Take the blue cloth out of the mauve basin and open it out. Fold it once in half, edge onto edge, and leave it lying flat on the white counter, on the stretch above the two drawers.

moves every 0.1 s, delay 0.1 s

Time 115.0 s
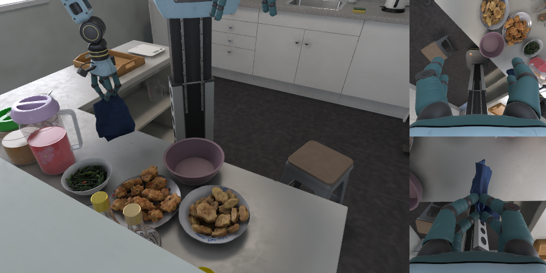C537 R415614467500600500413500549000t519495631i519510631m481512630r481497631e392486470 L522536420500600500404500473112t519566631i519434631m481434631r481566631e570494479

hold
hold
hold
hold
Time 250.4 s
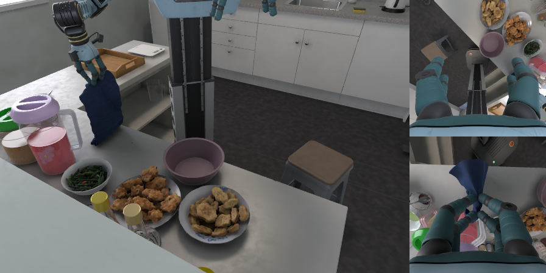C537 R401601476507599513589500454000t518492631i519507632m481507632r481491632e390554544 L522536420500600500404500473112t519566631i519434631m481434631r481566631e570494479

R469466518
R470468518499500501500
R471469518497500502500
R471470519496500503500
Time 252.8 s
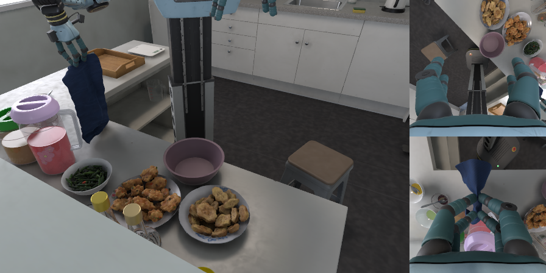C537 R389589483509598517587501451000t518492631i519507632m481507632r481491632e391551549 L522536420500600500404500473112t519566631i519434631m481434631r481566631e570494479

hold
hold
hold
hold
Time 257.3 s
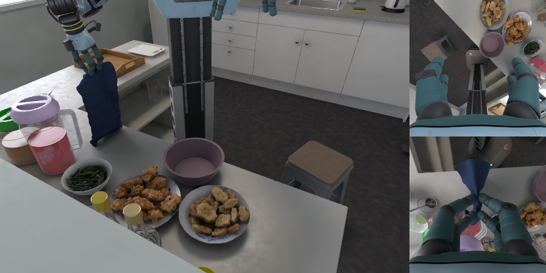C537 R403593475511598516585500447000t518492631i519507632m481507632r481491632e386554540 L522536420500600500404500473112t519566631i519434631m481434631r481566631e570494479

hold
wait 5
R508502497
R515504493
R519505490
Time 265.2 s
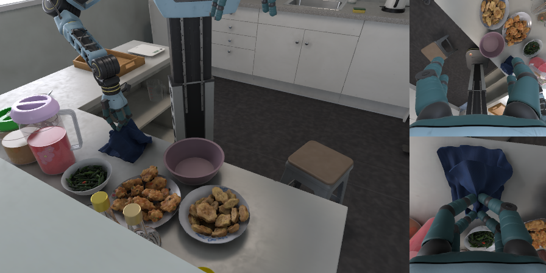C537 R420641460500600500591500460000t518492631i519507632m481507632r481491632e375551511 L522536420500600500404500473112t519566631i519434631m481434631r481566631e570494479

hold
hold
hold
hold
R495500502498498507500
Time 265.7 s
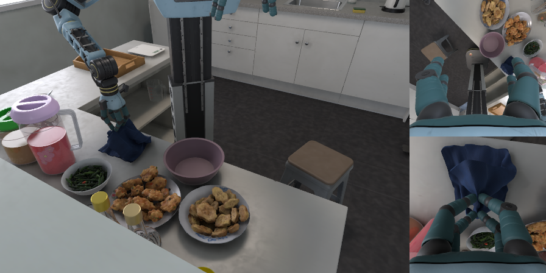C537 R419642460500600500592500460000t518492631i519507632m481507632r481491632e375550512 L522536420500600500404500473112t519566631i519434631m481434631r481566631e570494479

R489501502497497515500
R485502501497496520500
R483502501497496522500
R483502501497496522500m500460468
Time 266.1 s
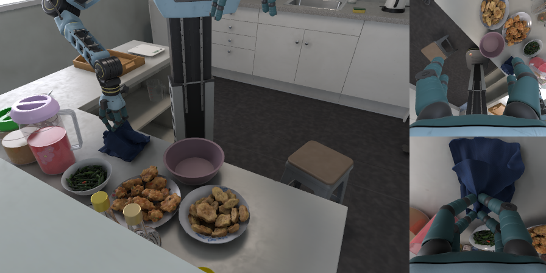C537 R415643461486599498592512463000t518492631i519507632m481506632r481491632e376552510 L522536420500600500404500473112t519566631i519434631m481434631r481566631e570494479

R484501501497497521500
R490501501497498514500
R496500501498499507500
hold
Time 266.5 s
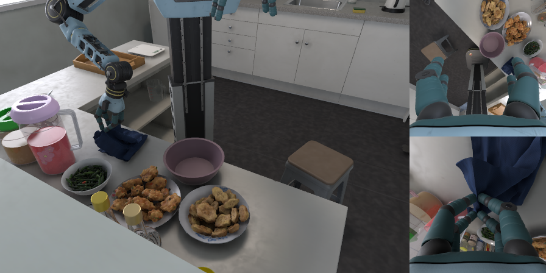C537 R409643460463593493588533466000t518492631i519507632m481506632r481491632e378556508 L522536420500600500404500473112t519566631i519434631m481434631r481566631e570494479

R500499501
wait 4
R502498501
R509489501502502499500
R517480500504504498500
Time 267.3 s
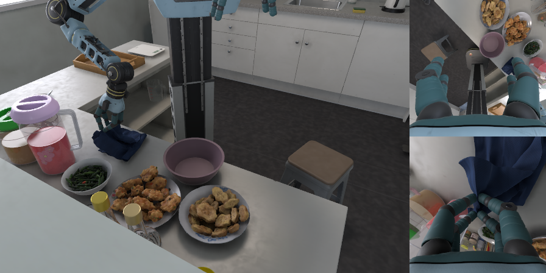C537 R408643460462592493588534466000t518492631i519507632m481506632r481491632e378557508 L522536420500600500404500473112t519566631i519434631m481434631r481566631e570494479

R523473500506505498500
R525472499507505498500
R525472499507505498500
R524473499506505497500
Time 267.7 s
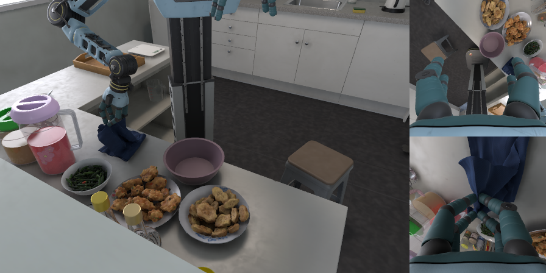C537 R415635460464593500587534463000t518492631i519507632m481506632r481491632e380559506 L522536420500600500404500473112t519566631i519434631m481434631r481566631e570494479

R524477499505505498500
R524483498504505498500
R525493497503504499500
R525503495501503500500
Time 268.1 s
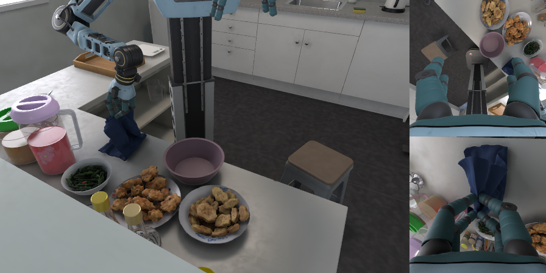C537 R424627459467594508585534460000t518492631i519507632m481506632r481491632e384564503 L522536420500600500404500473112t519566631i519434631m481434631r481566631e570494479

R525511494499503501500
R524516493498502501500
R524518493498502501500
R524518493497502501500
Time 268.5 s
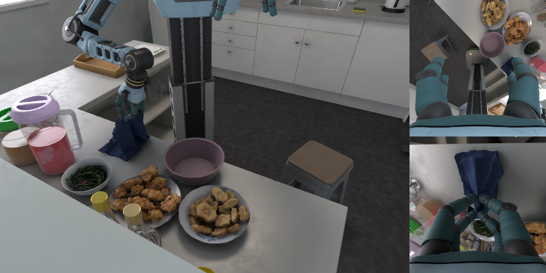C537 R432630457466594510584535457000t518492631i519507632m481506632r481491632e391572499 L522536420500600500404500473112t519566631i519434631m481434631r481566631e570494479

R524518493497502501500
R523518493
R522518492498501501500
R520517492498501501500
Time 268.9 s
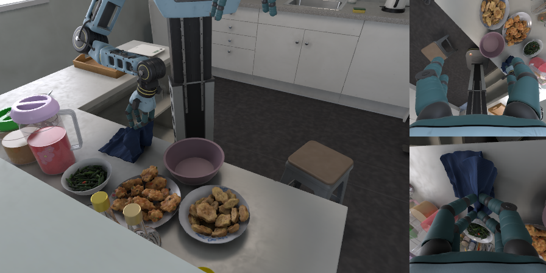C537 R441637454465593508582535455000t518492631i519507632m481506632r481491632e400578496 L522536420500600500404500473112t519566631i519434631m481434631r481566631e570494479

R519517493497502500500
R519517493
R519516493498501500500
R518515493498501501500
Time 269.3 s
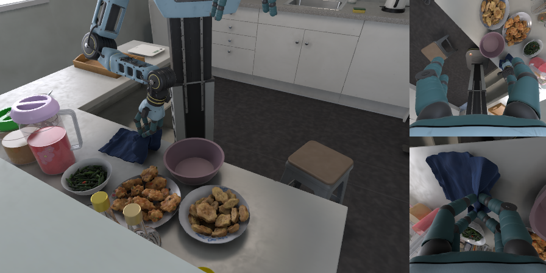C537 R447643451465593507581534452000t518492631i519507632m481506632r481491632e407582494 L522536420500600500404500473112t519566631i519434631m481434631r481566631e570494479

R512510495
hold
R502501501
hold
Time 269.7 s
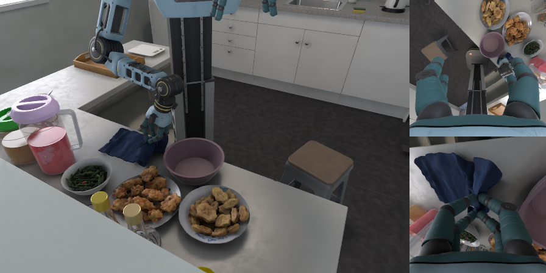C537 R452647449464593506580534451000t518492631i519507632m481506632r481491632e412584492 L522536420500600500404500473112t519566631i519434631m481434631r481566631e570494479

hold
hold
hold
R493497505500499500500
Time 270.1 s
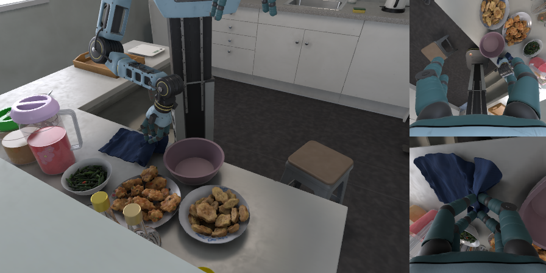C537 R452648449464593506580534451000t518492631i519507632m481506632r481491632e412584492 L522536420500600500404500473112t519566631i519434631m481434631r481566631e570494479

R485495509
R479494512500498500500
R478494513
R478495513500498500500
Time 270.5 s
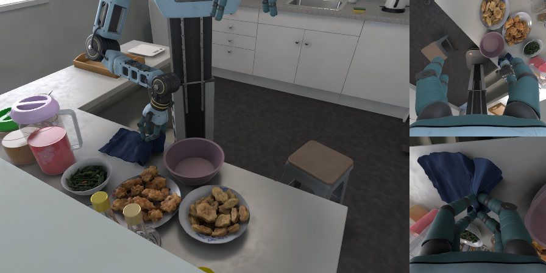C537 R448646451464593505581534452000t518492631i519507632m481506632r481491632e408583494 L522536420500600500404500473112t519566631i519434631m481434631r481566631e570494479

R478496513
R478498513501498500500
R479500513
R479502513501498500500
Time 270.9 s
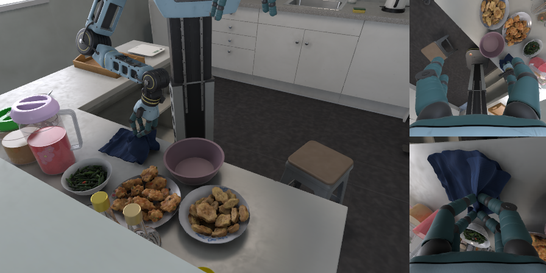C537 R440645455464593504582534454000t518492631i519507632m481506632r481491632e400579498 L522536420500600500404500473112t519566631i519434631m481434631r481566631e570494479

R478503513501498500500
R478503513502498500500
R478504512
R479504512501499500500
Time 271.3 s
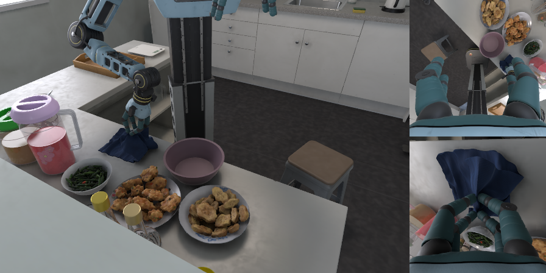C537 R432646459465593505583534456000t518492631i519507632m481506632r481491632e393574501 L522536420500600500404500473112t519566631i519434631m481434631r481566631e570494479

R480505511501498500500
R481506511
R483507511501498500500
R483507510
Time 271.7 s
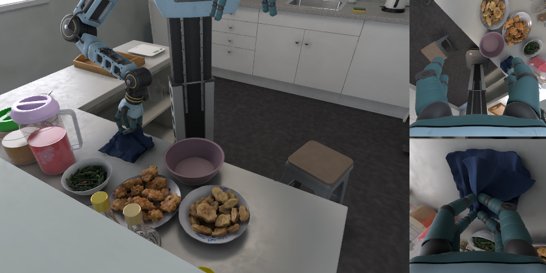C537 R425648463465593506584534459000t518492631i519507632m481506632r481491632e388569503 L522536420500600500404500473112t519566631i519434631m481434631r481566631e570494479

R484507509501499500500
R484508510501499500500
R485508509
R490505507500499500500
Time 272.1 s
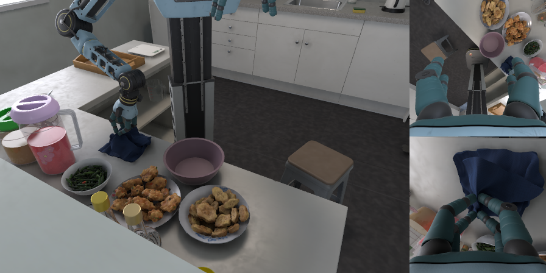C537 R419651466465593506585534460000t518492631i519507632m481506632r481491632e384565505 L522536420500600500404500473112t519566631i519434631m481434631r481566631e570494479

R495502504
hold
hold
hold
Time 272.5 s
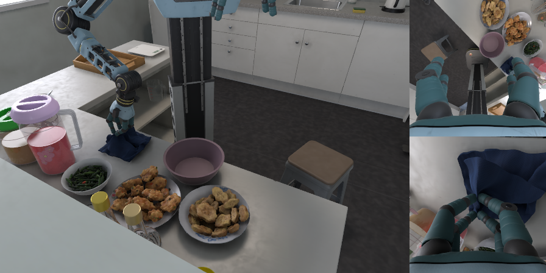C537 R416653468465594506585534461000t518492631i519507632m481506632r481491632e383563505 L522536420500600500404500473112t519566631i519434631m481434631r481566631e570494479

hold
R496502500499499500500
R492504500497498501500
R489506500496497502500
R489506500495497502500
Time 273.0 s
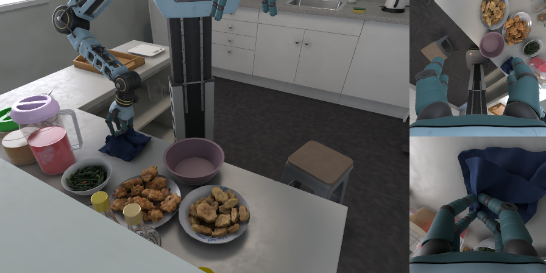C537 R415653467465594505586534461000t518492631i519507632m481506632r481491632e382563506 L522536420500600500404500473112t519566631i519434631m481434631r481566631e570494479

R489507500496497500500
R490508501496498498500
R491509502497499496500
R493509503498499494500
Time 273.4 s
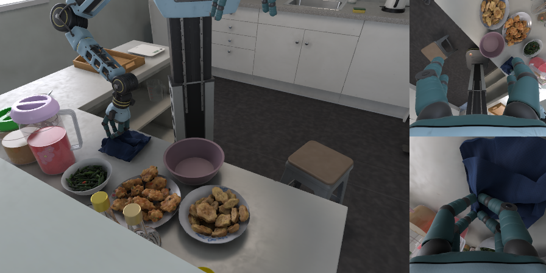C537 R411656467464593499587533463000t518492631i519507632m481506632r481491632e381561506 L522536420500600500404500473112t519566631i519434631m481434631r481566631e570494479

R495508504499499491500
R497508505500500488500
R500508506501501486500
R502509507502501484500
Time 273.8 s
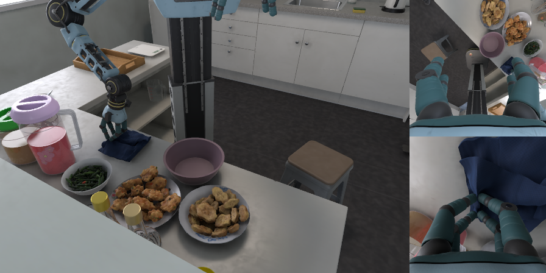C537 R409660468474596497590523463000t518492631i519507632m481506632r481491632e378557507 L522536420500600500404500473112t519566631i519434631m481434631r481566631e570494479

R503508507502501482500
R504507507502501482500
R503504504501501487500
hold
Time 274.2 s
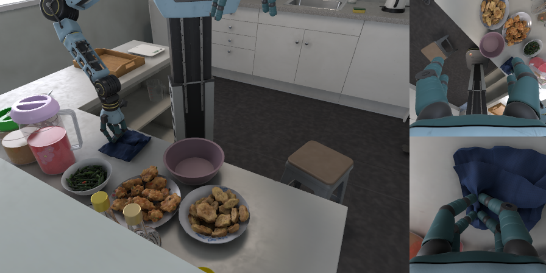C537 R410663470494600500592505462000t518492631i519507632m481506632r481491632e375551506 L522536420500600500404500473112t519566631i519434631m481434631r481566631e570494479

hold
hold
hold
L501502502
Re497501500 L501506502e499507500
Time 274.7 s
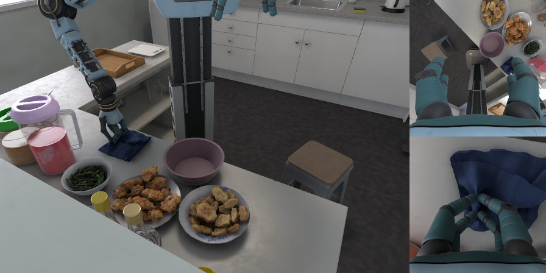C537 R410663470500600500592500462000t518492631i519507632m481506632r481491632e375550505 L522536420500600500404500473112t519566631i519434631m481434631r481566631e570494479

R500499501e495501497 L501511502e499513500
Re493500493 L501516502e498518500
Re492498489 L501518501e498520500
R501499501e493497486 L501520501e499522499
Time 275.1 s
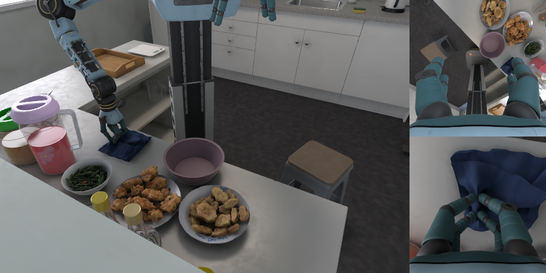C537 R410663470500600500592500462000t518492631i519507632m481506632r481491632e374550504 L522540420500600500404500473112t519566631i519434631m481434631r481566631e570498479

Re494496484 L501520502e499521499
Re496495483 L501518502e499519500
R501500502e497495483 L501515502e499516500
Re499497487 L501510502e499511500
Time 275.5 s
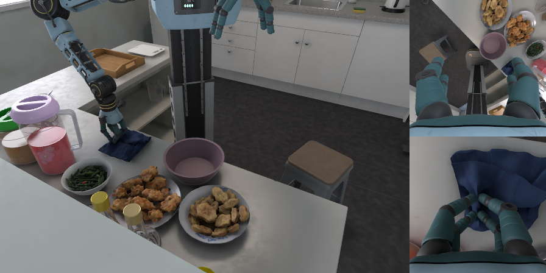C537 R410663470500600500592500462000t518492631i519507632m481506632r481491632e371549499 L522547420500600500404500473112t519566631i519434631m481434631r481566631e570505479

hold
hold
hold
hold
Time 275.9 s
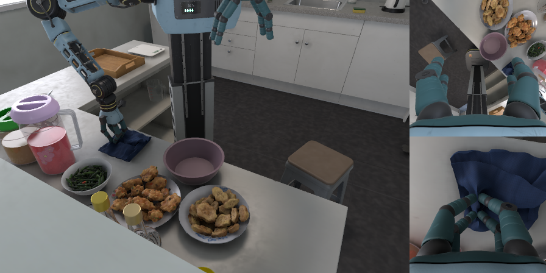C537 R410663470500600500592500462000t518492631i519507632m481506632r481491632e371548496 L522550420500600500404500473112t519566631i519434631m481434631r481566631e570508479

Lt500493503i500504502m500504502r500495502
Lt500464509i500515506m500515506r500484506
Lt500437506i500536509m500536509r500464509
Lt500418491i500549507m500549507r500453508
Lt500427477i500540504m500540504r500458504
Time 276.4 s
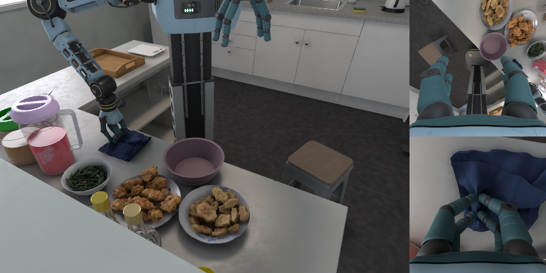C537 R410664470500600500592500462000t518492631i519507632m481506632r481491632e371548496 L522550420500600500404500473075t519537640i519446636m481446636r481554636e570508479

Lt500454478i500526500m500526500
Lt500477485i500514499m500511500r500487499
Lt499489492i500510500m500505499r500498499
Lt494497496i500523492m500505494r500497494
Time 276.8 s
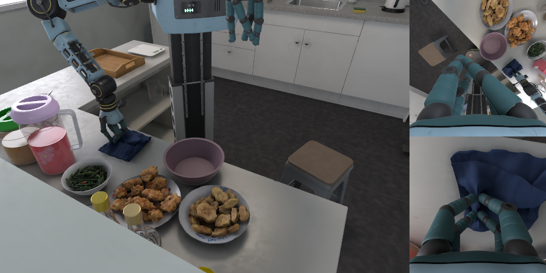C537 R410664470500600500592500462000t518492631i519507632m481506632r481491632e371548496 L522550420500600500404500473000t519480629i519470641m481484640r481514640e570508479

Lt489509501i500521481m500503481r500498481
Lt486516502i500516469m500501472r500499469
Lt489517502i500511469m500498470r500498470
Lt494511501i500507479r500503479
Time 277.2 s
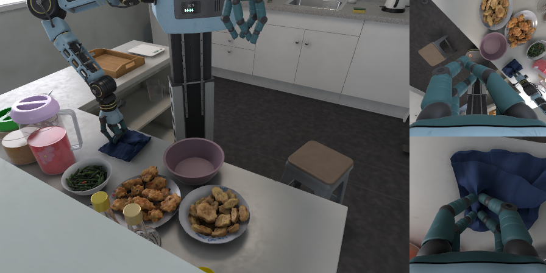C537 R410664470500600500592500462000t518492631i519507632m481506632r481491632e371548496 L522550420500600500404500473000t509487630i519480631m481490627r481510627e570508479

Lt496508501i500500491m500501488r500499489
Li500498498m500498495r500503496
Lt498502501i500499497
R501499501 L495506505501495502500t499499500i500500497
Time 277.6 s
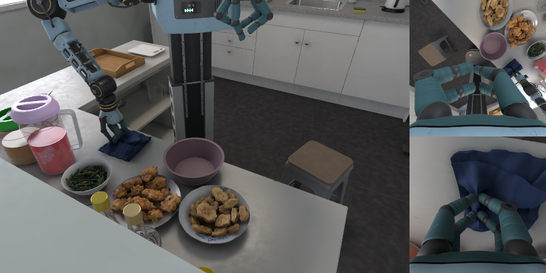C537 R410664470500600500592500462000t518492631i519507632m481506632r481491632e371548496 L522550420500600500404500473000t502500631i519486610m481489606r481510606e570508479

Re501499495 L487515510503488504500t499499500i500501496
L481522514504482506500i500502497
Re501496491 L479525516505479507500
L479525516504478508500
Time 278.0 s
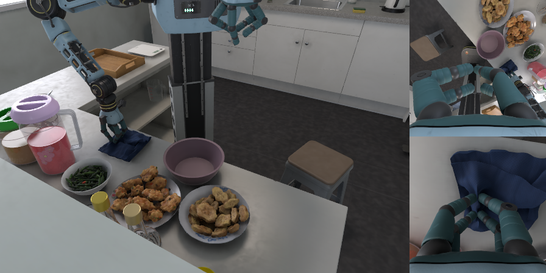C537 R410664470500600500592500462000t518492631i519507632m481506632r481491632e371548495 L518554423496600503407498462000t501500632i519486607m481487605r481512606e570509478

Re501497493 L479525517505479508500
L479525517505479508500
R500500501e501498494 L479526517505479508500
L478526517505479508500
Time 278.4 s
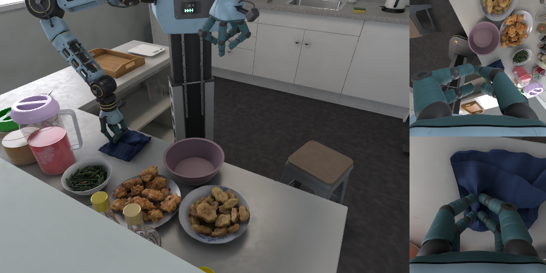C537 R410663470500600500592500462000t518492631i519507632m481506632r481491632e371547493 L510563428486599506421493439000t501500632i519487606m481487605r481512606e573513478

L478525516505479508500
L478525517505479508500
Re501498496 L479525517504479508500
L479526517504479508500
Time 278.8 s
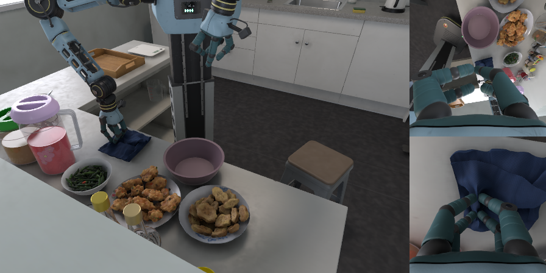C537 R410664470500600500592500462000t518492631i519507632m481506632r481491632e371546492 L501572433475597507440490420000t501500632i519487606m481487605r481512606e575517477

L479525516505479508500
L479526516505479508500
L478525517505479508500
L478525517505479508500
